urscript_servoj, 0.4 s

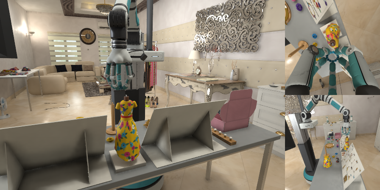R joints 24 48 79 0 53 56, 642 -262 364, 0 0 -100, 16 -99 0, 34, tips 0 -24 147, 23 -8 146, 15 20 147, -15 20 147, -24 -8 147. Torso joints 878. Base. Camera 1306 -432 493, -90 37 -24, 38 93 1
servoj([0.4239, 0.8399, 1.3716, -0.0009, 0.9292, 0.9822])
rq_move(200)
set_thumb([0.000, -0.024, 0.147])
set_index([0.023, -0.008, 0.146])
set_middle([0.015, 0.020, 0.147])
set_ring([-0.015, 0.020, 0.147])
set_little([-0.024, -0.008, 0.147])
set_torso([0.878])
set_base([0.000, 0.000, 0.0000])

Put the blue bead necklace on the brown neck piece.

servoj([0.3875, 0.8726, 1.3536, 0.0034, 0.9168, 0.9420])
rq_move(224)
set_thumb([0.000, -0.020, 0.145])
set_index([0.020, -0.007, 0.145])
set_middle([0.012, 0.017, 0.145])
set_ring([-0.011, 0.015, 0.144])
set_little([-0.020, -0.006, 0.145])
set_base([0.000, 0.000, 0.0002])
